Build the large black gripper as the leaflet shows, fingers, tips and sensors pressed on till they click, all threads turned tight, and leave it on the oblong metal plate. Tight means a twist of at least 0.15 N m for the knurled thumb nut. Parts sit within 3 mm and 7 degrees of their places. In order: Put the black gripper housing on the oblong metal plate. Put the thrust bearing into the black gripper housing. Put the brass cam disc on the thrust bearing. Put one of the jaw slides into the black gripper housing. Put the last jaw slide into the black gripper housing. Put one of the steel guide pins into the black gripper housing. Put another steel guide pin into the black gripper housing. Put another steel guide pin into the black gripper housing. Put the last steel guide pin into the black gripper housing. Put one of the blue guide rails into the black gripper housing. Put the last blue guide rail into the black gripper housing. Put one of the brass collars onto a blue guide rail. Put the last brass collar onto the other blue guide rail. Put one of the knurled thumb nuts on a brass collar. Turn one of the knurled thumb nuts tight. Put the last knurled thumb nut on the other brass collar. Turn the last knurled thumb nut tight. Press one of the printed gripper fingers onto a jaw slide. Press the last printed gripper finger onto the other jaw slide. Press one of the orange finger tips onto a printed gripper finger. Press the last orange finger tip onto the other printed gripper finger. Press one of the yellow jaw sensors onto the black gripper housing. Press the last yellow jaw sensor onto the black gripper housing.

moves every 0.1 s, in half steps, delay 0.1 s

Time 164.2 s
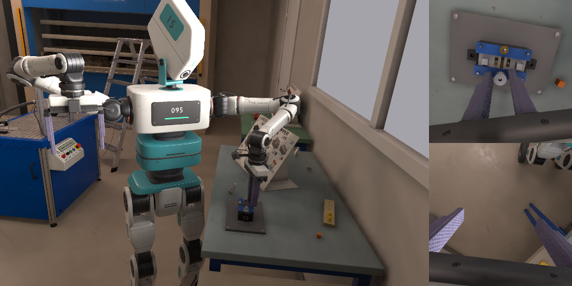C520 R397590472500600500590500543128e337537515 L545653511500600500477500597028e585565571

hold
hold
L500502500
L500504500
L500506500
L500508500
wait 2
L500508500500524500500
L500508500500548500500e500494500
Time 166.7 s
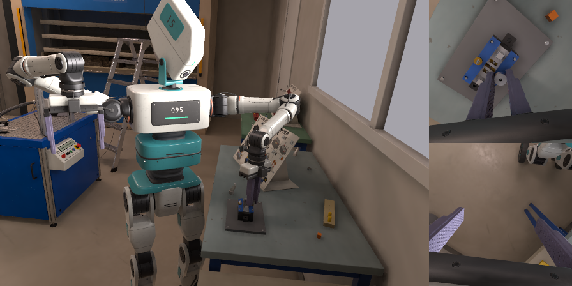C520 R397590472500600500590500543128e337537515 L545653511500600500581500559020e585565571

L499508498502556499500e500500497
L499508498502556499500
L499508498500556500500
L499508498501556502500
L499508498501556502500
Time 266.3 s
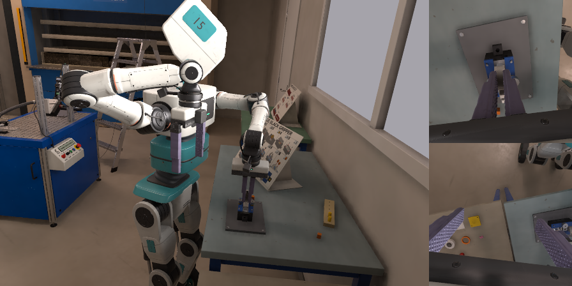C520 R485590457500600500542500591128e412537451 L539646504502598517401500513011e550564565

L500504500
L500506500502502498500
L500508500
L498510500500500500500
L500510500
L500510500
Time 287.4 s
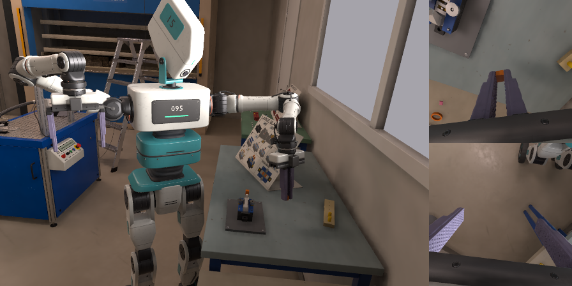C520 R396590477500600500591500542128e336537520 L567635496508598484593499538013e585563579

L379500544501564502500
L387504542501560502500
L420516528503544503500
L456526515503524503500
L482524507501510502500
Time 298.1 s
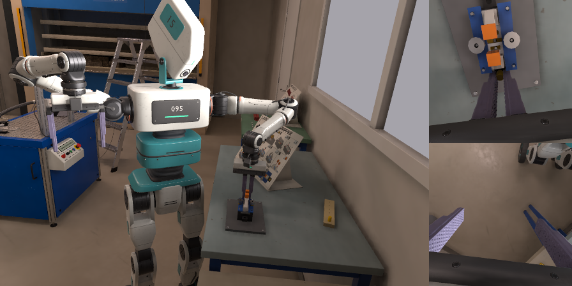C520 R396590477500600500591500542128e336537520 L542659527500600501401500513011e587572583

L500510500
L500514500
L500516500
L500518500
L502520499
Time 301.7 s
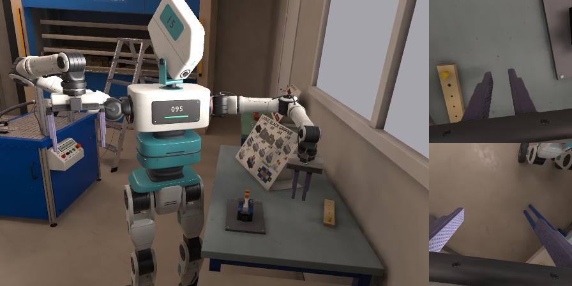C520 R397590477500600500591500542128e336537520 L598646510499600501404499528028e587568583

L616528466499508496500
L601540470500508497500
L581548473
L549538484499504496500
L519518492
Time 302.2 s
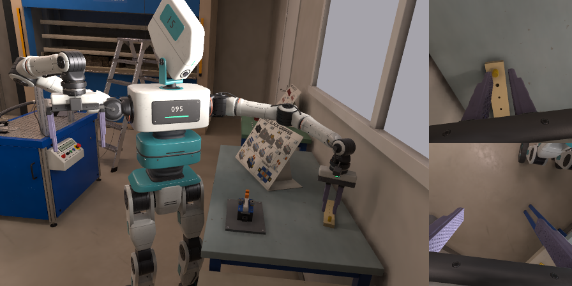C520 R397590477500600500591500542128e336537520 L621655503499600501406498534028e582575565

hold
L502500499499500498500
hold
L500502500
L499512498
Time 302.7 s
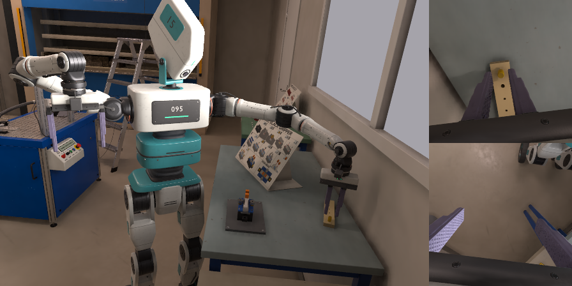C520 R397590477500600500591500542128e336537520 L622656503500600500406500534028e582576565

L502526499
L502534499
L499534498
L499522498
L500508500
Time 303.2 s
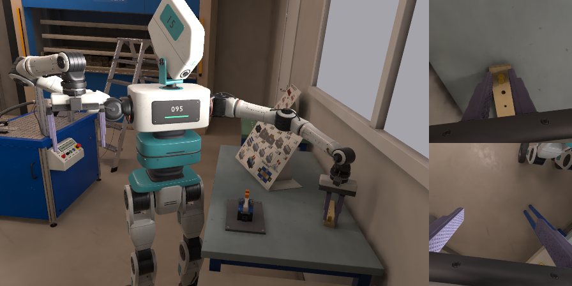C520 R397590477500600500591500542128e336537520 L622663503500600500406500534028e581579563

hold
L500500500500500500471
hold
hold
hold
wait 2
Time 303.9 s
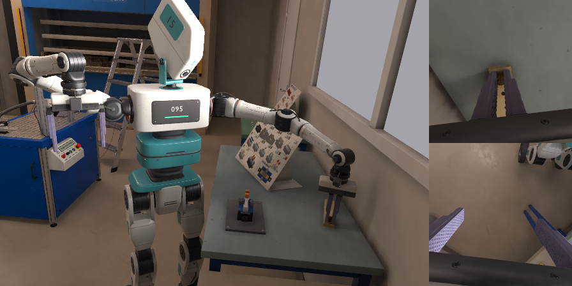C520 R396590477500600500591500542128e336537520 L622663503500600500406500534011e581580563

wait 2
L500478500
L494450499
L465422498500498500500
L429410495500494500500
L398430492500492500500
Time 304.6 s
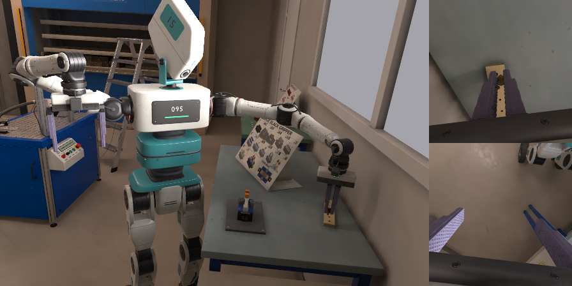C520 R397590477500600500591500542128e337537520 L614648502501600500405501532011e584571570

L376460489501490502500
L368484488503490503500e502480512
L366496487503490503500e497484497
L365502488501490502500e496490488
L365502488501492502500e492492478
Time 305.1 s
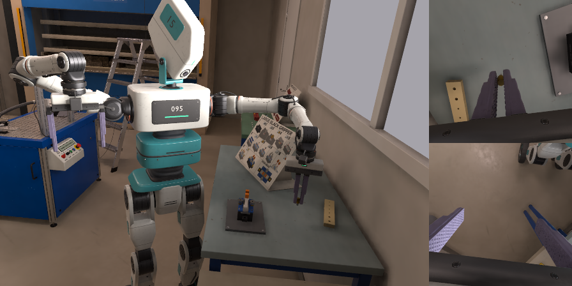C520 R396590477500600500591500542128e336537520 L576643499502600500403501522011e584566573

L365502488501492504500
L366502487501490504500
L368502488501490502500
L379504490500492500500
L415524494500494503500
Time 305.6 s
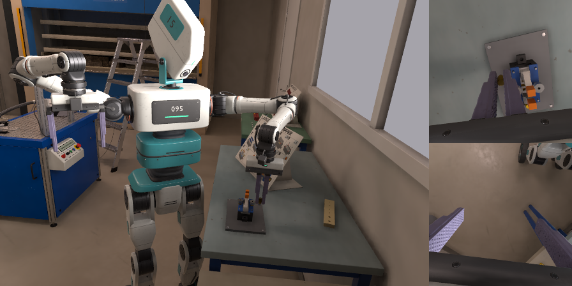C520 R396590477500600500591500542128e336537520 L544643496501600501401501515011e579565561

L453546496500496503500
L482554499e493516485
L494550499
L500530497
L502514499
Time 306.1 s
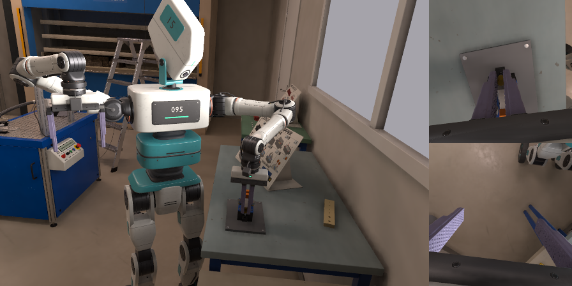C520 R396590477500600500591500542128e337538520 L538655496500600501401500513011e577569556

hold
hold
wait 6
L500504500
L500508500
L500510500
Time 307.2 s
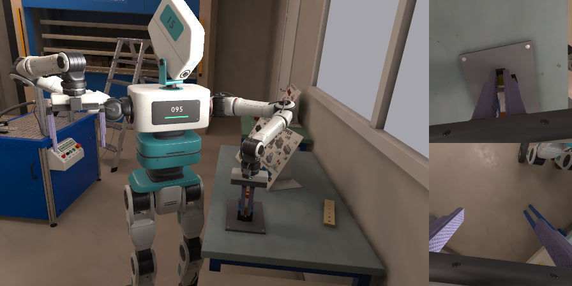C520 R396590477500600500591500542128e337538520 L538656496500600501401500513011e577570556

L500510500
L500510500
L500510500
L500510500
L500510500
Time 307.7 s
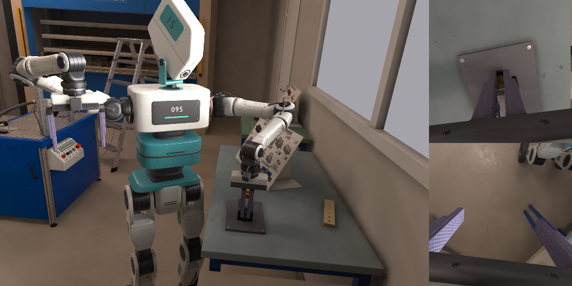C520 R396590477500600500591500542128e337538520 L538659496500600501401500513011e577571556

L500510500
L500512500
L501516502
L501518502
L501520502
L501522502
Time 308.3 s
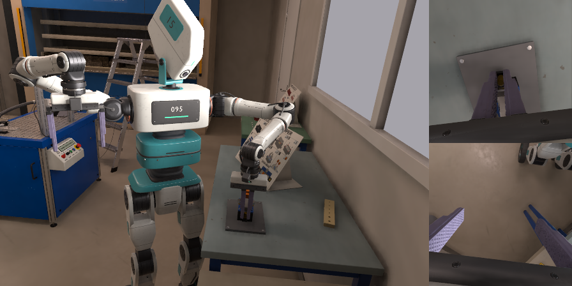C520 R396590477500600500591500542128e337538520 L538659496500600500401500513011e577571556

L501524502
L502502499
hold
hold
hold
hold
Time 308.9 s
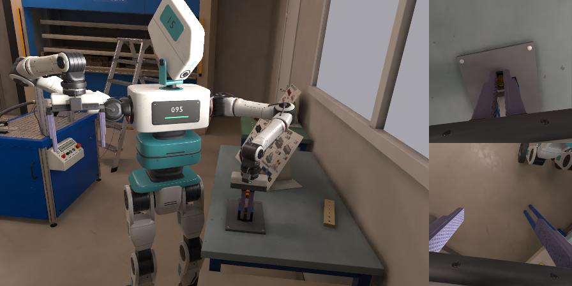C520 R396590477500600500591500542128e337538520 L538659495500600500401500513011e577571556

hold
L501502502500500500510
L500502503500500500508
hold
hold
hold
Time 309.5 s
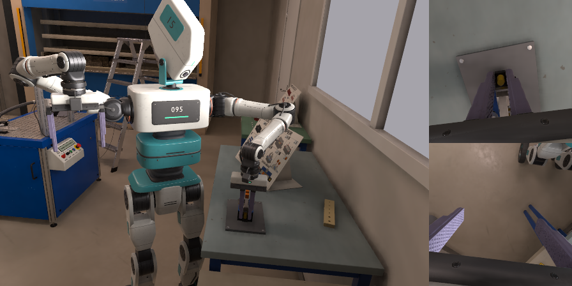C520 R396590477500600500591500542128e337538520 L538660496500600500401500513019e577571556

hold
L500474500
L501446502500500500531
L510416512
L527396530
L552388561
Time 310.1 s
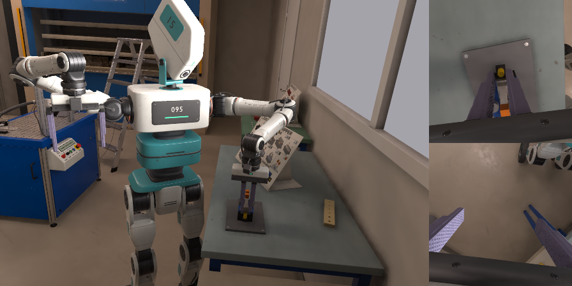C520 R396590477500600500591500542128e337538520 L539646498500600500401500513028e580564562

L575392591
L587414605e530480633
L584442605
L569472586
L552492561
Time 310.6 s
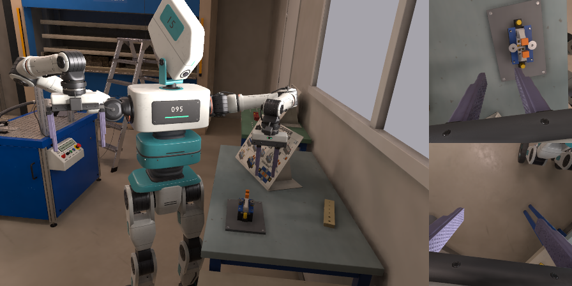C520 R396590477500600500591500542128e337538520 L561622524500600499401500513050e587562595

L529502533
L509502511502500499500
hold
hold
hold
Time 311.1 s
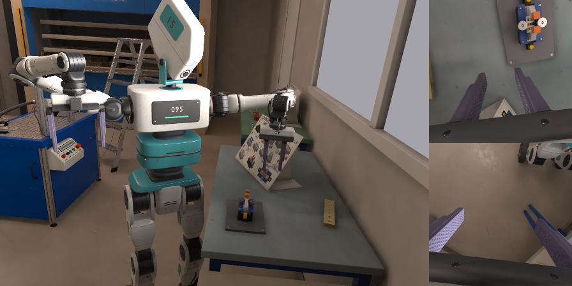C520 R396590477500600500591500542128e337538520 L565622528500600500401500513050e587563600

hold
hold
hold
hold
hold
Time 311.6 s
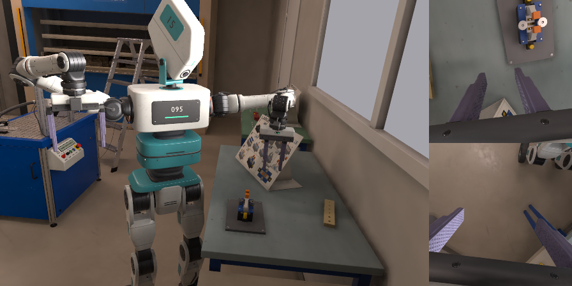C520 R396590477500600500591500542128e337537520 L565622528500600500401500513050e587563599

hold
hold
hold
hold
hold
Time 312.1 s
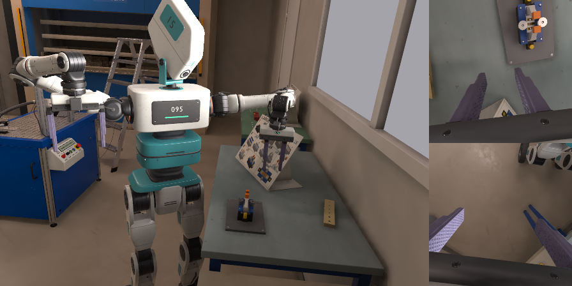C520 R396590477500600500591500542128e337537520 L565622528500600500401500513050e587563599

done
